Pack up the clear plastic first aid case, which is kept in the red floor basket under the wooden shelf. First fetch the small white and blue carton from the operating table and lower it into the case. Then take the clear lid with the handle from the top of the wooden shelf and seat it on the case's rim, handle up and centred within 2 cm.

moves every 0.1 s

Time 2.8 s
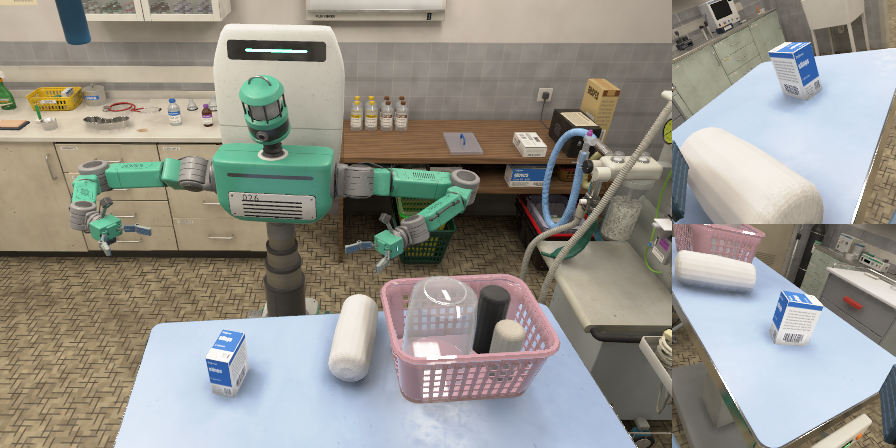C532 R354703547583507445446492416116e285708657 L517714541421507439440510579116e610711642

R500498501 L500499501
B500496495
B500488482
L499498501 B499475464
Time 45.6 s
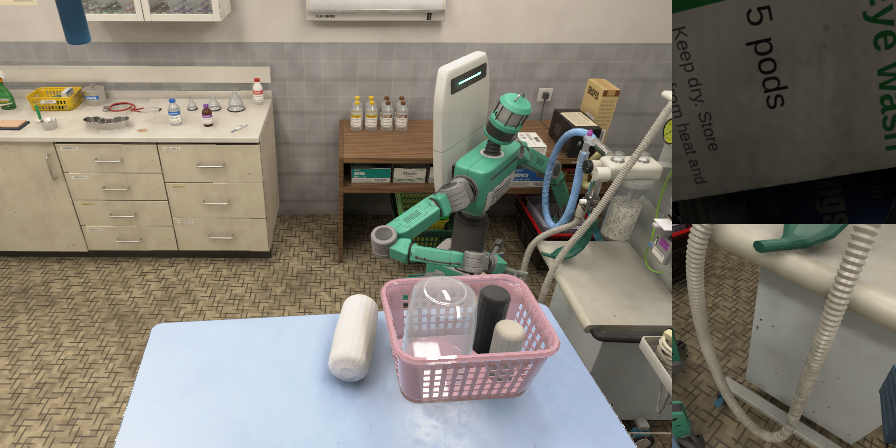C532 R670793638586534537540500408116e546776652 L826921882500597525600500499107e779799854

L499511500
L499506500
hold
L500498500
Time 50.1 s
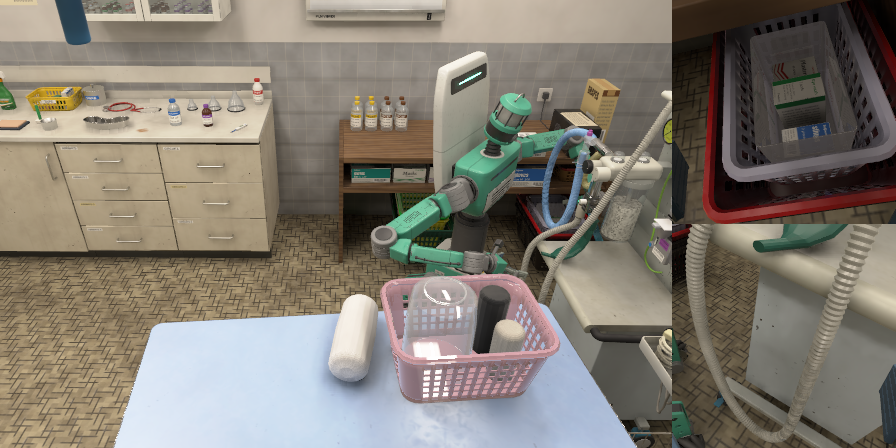C532 R670793638586534538540500408116e546776652 L823843844501555583600500499116e794753849

L490460497502501500500e491488518
L488452497503501500500
L486447497504501500500e489481518
L485445498504501500500e491470509
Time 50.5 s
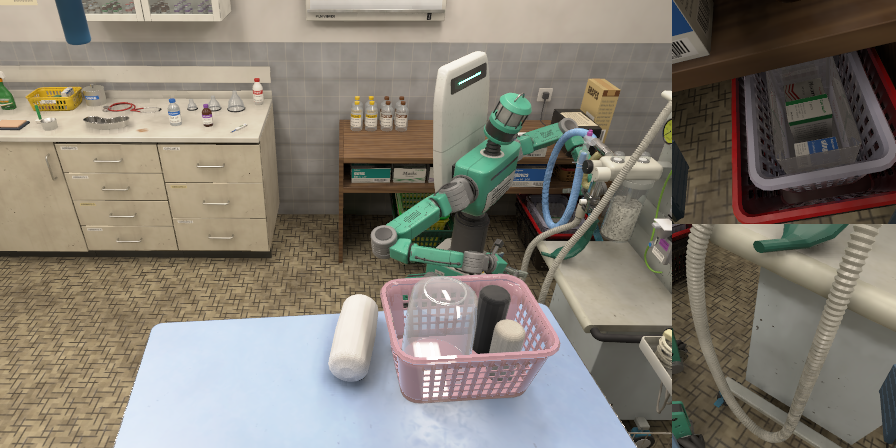C532 R670793638586534537540500408116e546776652 L818823842503552585600500497116e789747858

L485444500504500500500e490465507
L484445504504500500500e487463508
L483446510505500500500e484459507
L483447514505499500500e481453504
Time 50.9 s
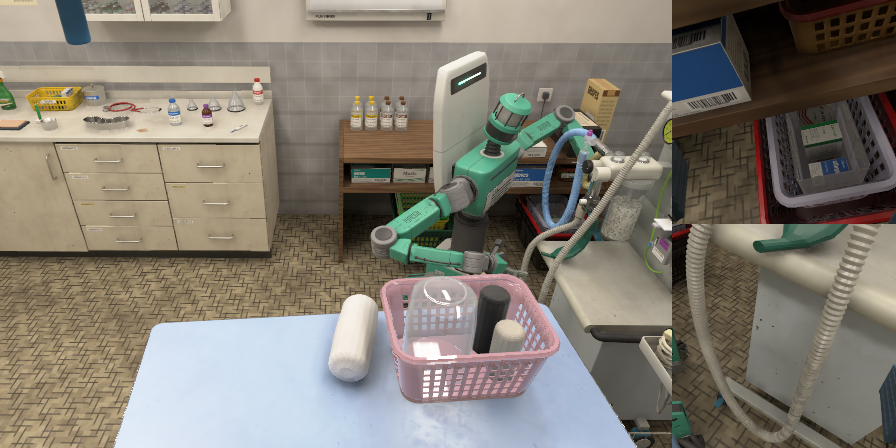C532 R670793638586534538540500408116e546776652 L812802845504548588600499496116e783732862

L482448518505499500500e477445500
L482450521504498500500e472438494
L483455522504498500500e470439488
L485461522504498501500e469441479
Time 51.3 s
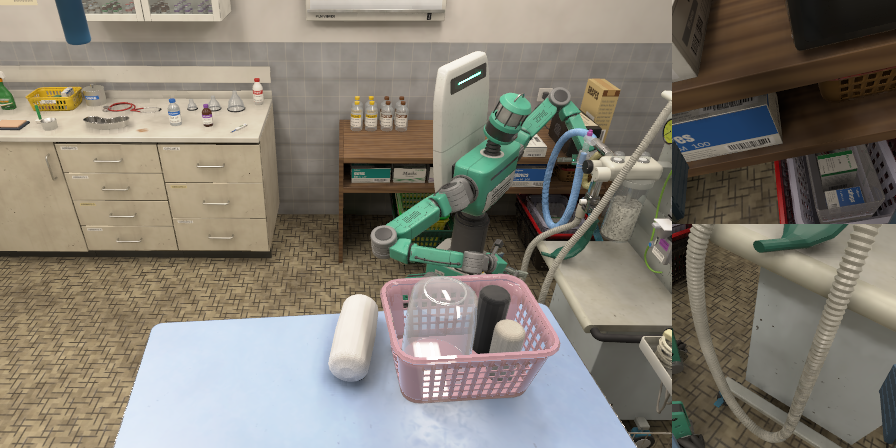C532 R670793638586534537540500408116e546776652 L805783853503544590600500497116e772708861

L486463522504499501500e466433459
L485461523503499500500e461428439
L484460522503499499500e458435431
L485462521502498500500e461453437
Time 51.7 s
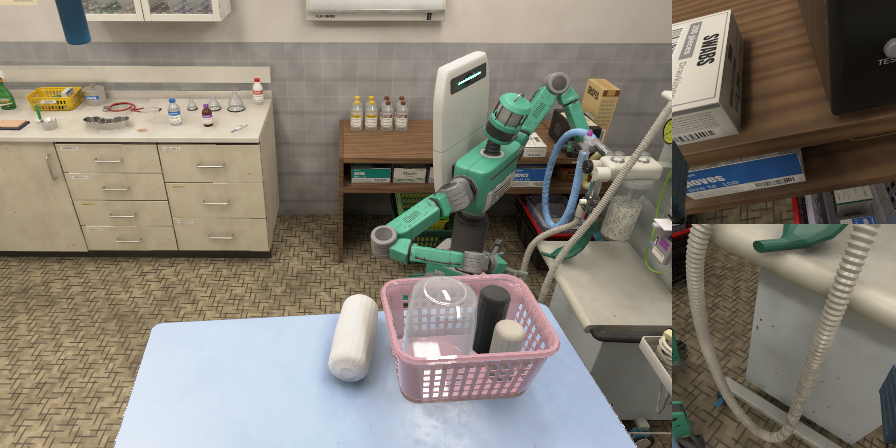C532 R670793638586534537540500408116e546776652 L799768862502539592600500498116e757681840

L487467519502498500500e466468448
L490475515502499500500e475481463
L493483511e484489476
L497491506e492495488
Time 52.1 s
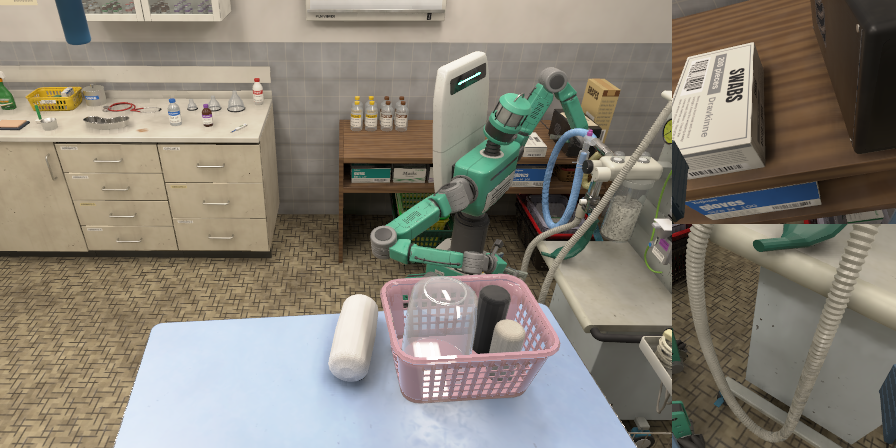C532 R670793638586534538540500408116e546776652 L796759868500537593600500500116e745672824

hold
hold
L500500502
hold
B497497500
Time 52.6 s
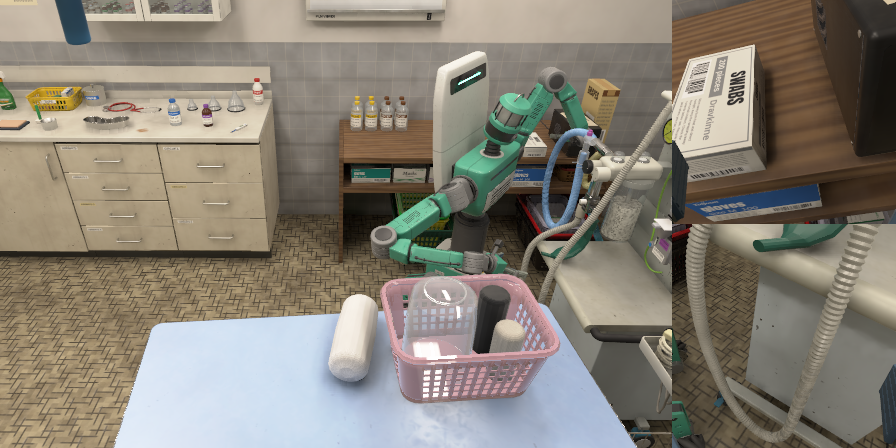C532 R670793638586534538540500408116e546776652 L796759868500537593600500500116e744671823

B490492500
B483486500
B476481500
B469476500
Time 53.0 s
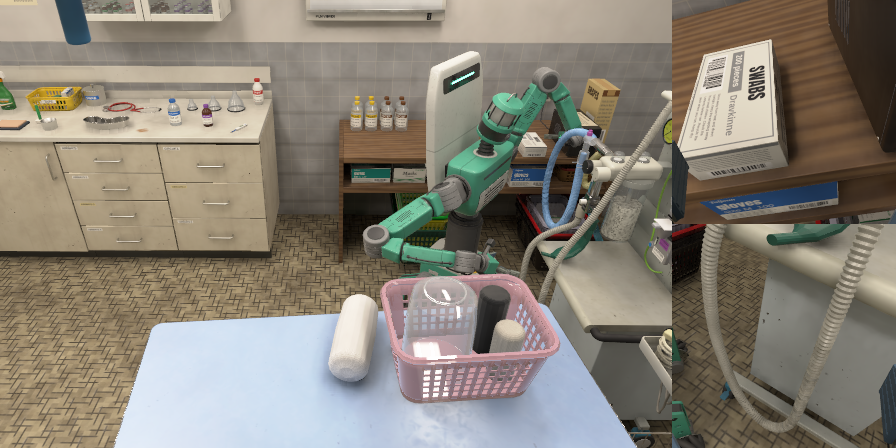C532 R660793639586534537540500408116e538776652 L786759868500537593600500500116e737671823

B463471500
B458467500
B454463500
B450460500
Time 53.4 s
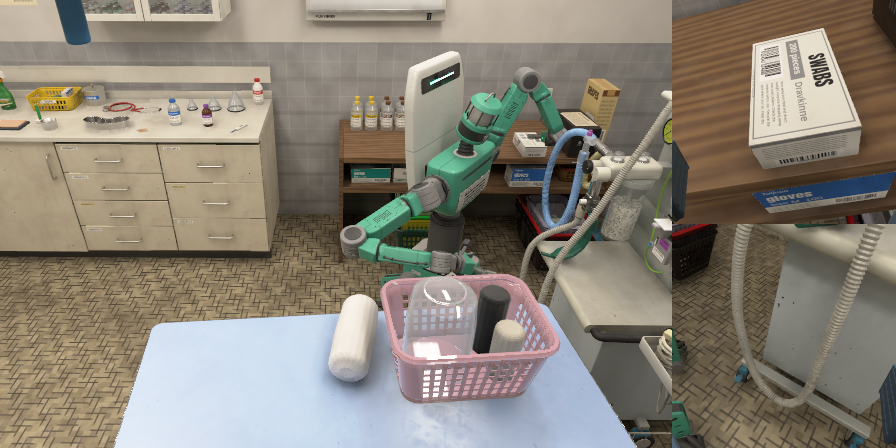C532 R637793639586534537540500408116e516776652 L763759868500537593600500500116e715671823

B446458499
B444456499
B442455500
B442454500
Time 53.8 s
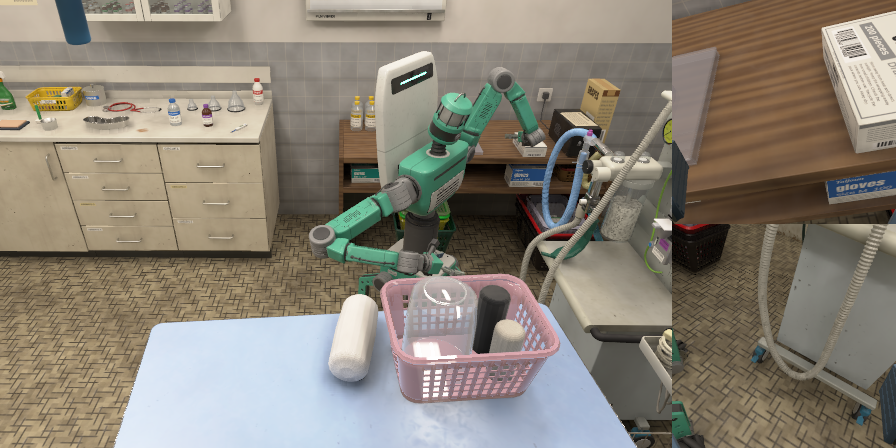C532 R607793639586534537540500408116e487776652 L733759868500537593600500500116e686671824

B443455500
B445456500
B447458500
B449461499
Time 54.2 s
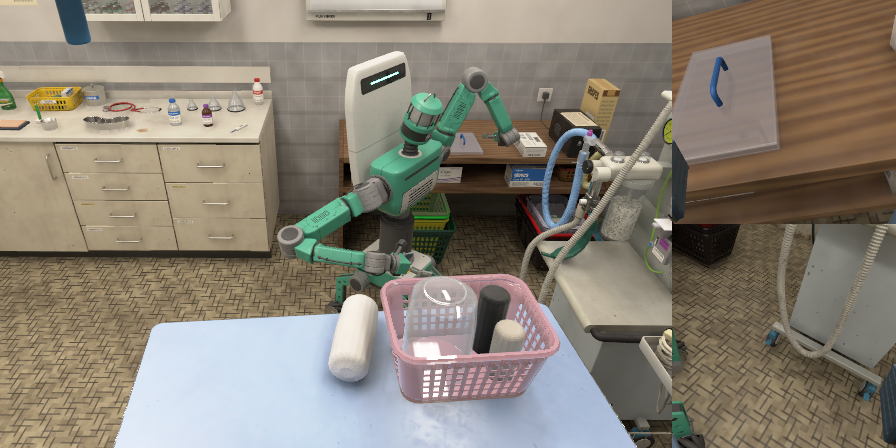C532 R578794639586534537540500408116e457776652 L704759868500537593600500500116e656671824

B454464499
B459468500
B464471500
B470476500
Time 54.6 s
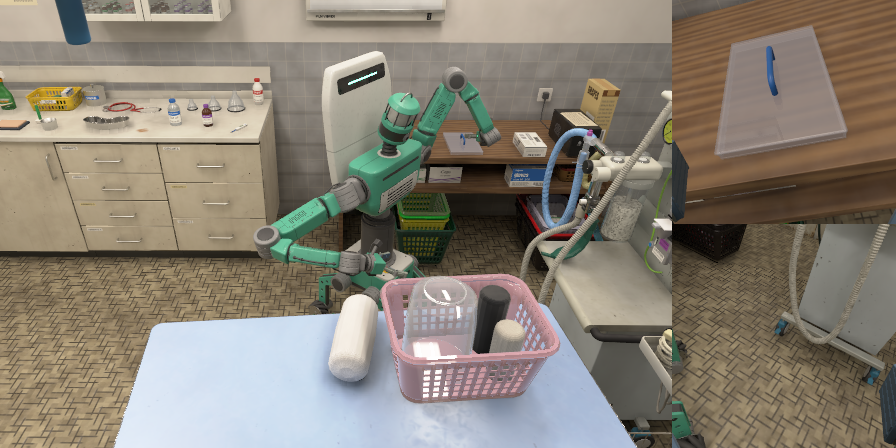C532 R557794639586534537540500408116e435776653 L683759868501537593600500499116e634671824

B477482500
L501500501 B484488500
B491493500
hold
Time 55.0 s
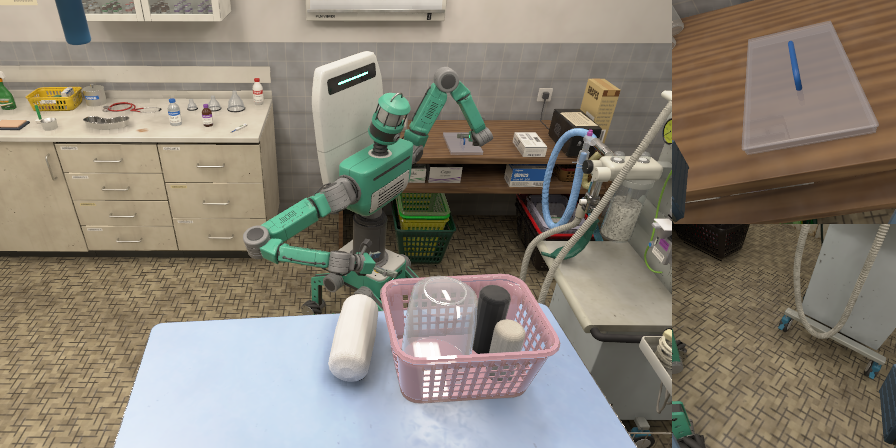C532 R549793639586534537540500408116e425776653 L675759868501537593600500499116e625671824

hold
hold
hold
hold
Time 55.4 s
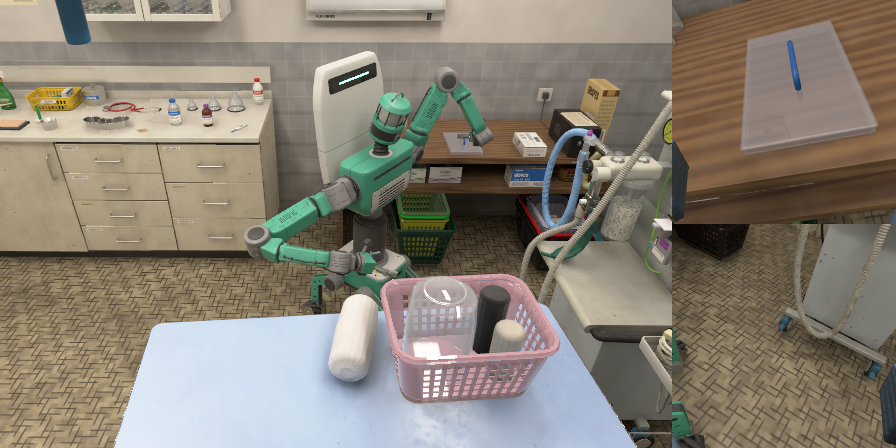C532 R549793639586534537540500408116e425776653 L676759868501537593600500499116e625671824

hold
hold
hold
L500504511500500500490e504501494
L501509522500500500473e510503488
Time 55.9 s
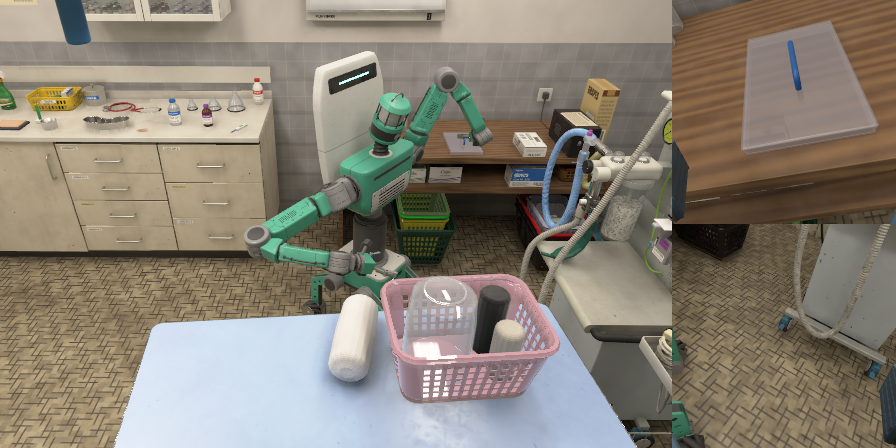C532 R549794639586534537540500408116e425776653 L676759869501537593600500499116e625671823

L502514533e518506480
L503517540500500500460e525511475
L503519545500500500460e532517474
L503520547499500500463e536521480
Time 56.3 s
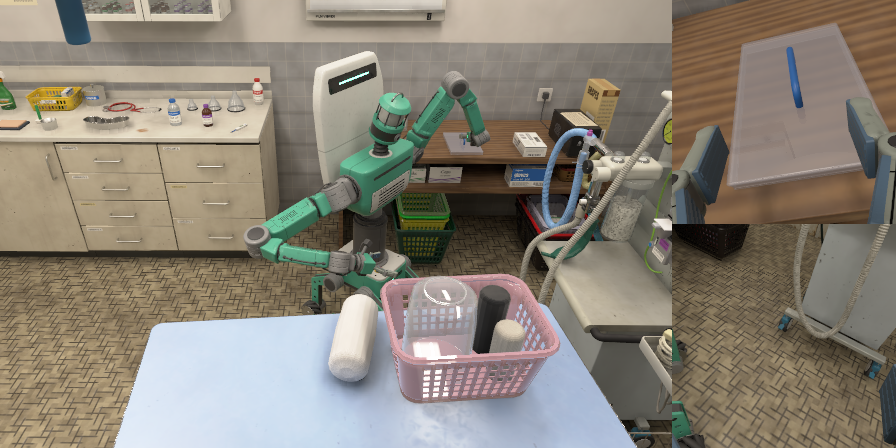C532 R549794639586534537540500408116e425776653 L677766885500537593600500500071e635676814

L503519547e533521499
L502520546499500500485
L501520543
L501518539
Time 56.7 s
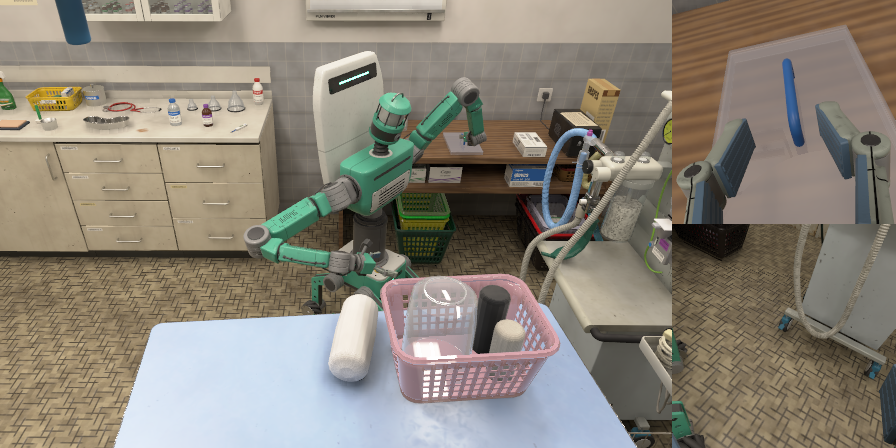C532 R549793639586534537540500408116e425776653 L678775903499538593600500501043e647684819

L501515532
L500513527
L500510521
L500507515
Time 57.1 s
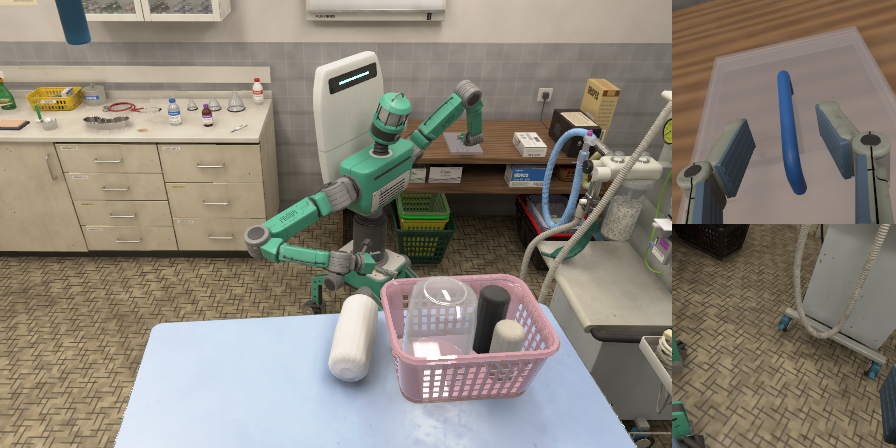C532 R549793639586534537540500408116e425776653 L679780915499538593600500500043e652689827

L499503508
hold
hold
L500499500500500499463
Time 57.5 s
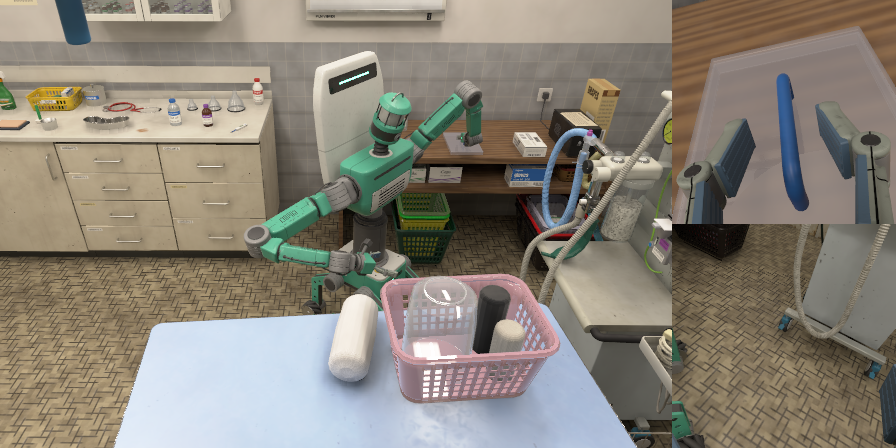C532 R549793639586534537540500408116e425776653 L678781917500538593600500500043e652690829

L500499500
hold
hold
hold
